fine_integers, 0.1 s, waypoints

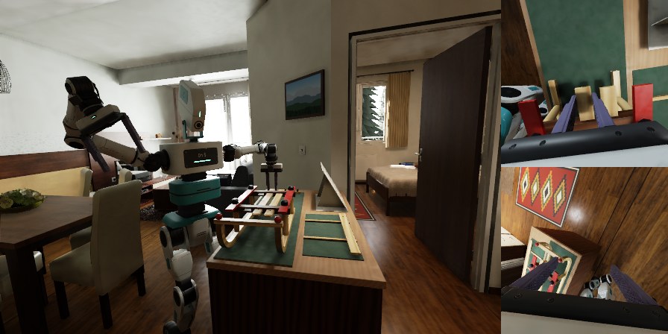R 407 -434 445, 26 32 -91, -60 -69 -42, 128. L 288 393 157, 0 0 -100, 84 55 0, 35. Base. Camera 1258 -614 504, -75 65 -14, 66 75 -5
40718,-43420,44534,-25589,9504,-1916,12800,28796,39292,15697,-14894,-27651,-8,3534,0,0,0

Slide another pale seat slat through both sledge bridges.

40684,-43450,44531,-25608,9572,-1930,12800,28944,38943,15756,-14941,-27671,40,2536,-1,-4,-2
